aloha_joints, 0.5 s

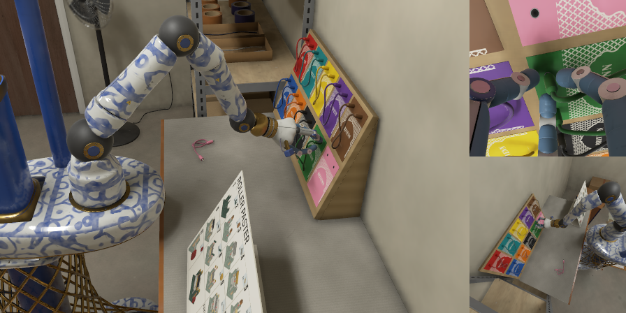R joints -16 39 2 114 17 -41 -148, 716 146 175, 90 9 -42, -37 64 -67, 20, tips 0 -18 147, 16 9 146, -16 9 147. Torso joints 585. Base. Camera 327 -1026 963, 10 81 -57, 99 -12 -1
[-0.273, 0.688, 0.035, 1.988, 0.303, -0.718, -2.577, 0.14, 0.000, -0.018, 0.147, 0.016, 0.009, 0.146, -0.016, 0.009, 0.147, 0.585, 0.000, 0.000, 0.000]

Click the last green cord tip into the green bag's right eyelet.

[-0.275, 0.692, 0.034, 1.990, 0.305, -0.723, -2.576, 0.07, 0.000, -0.013, 0.147, 0.012, 0.007, 0.147, -0.011, 0.006, 0.147, 0.585, 0.000, 0.000, 0.000]
